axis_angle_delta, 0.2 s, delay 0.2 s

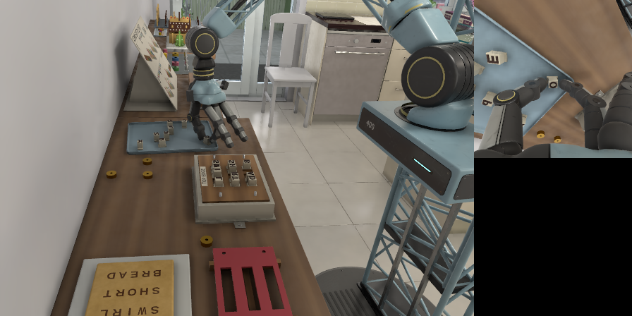R 544 -329 34, -7 9 -99, -56 82 11, 23, tips 0 -24 176, 30 125 157, 0 22 178, -30 124 157. Base. Camera 728 715 545, -23 -84 -48, -97 23 7

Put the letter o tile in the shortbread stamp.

position: 0.0 0.0 0.0; gripper: 1.4; thumb: 0.0 0.4 -0.1; index: 0.0 -0.1 0.0; middle: 0.0 -0.4 0.0; ring: 0.0 0.0 0.1
base: 0.0 0.0 0.0
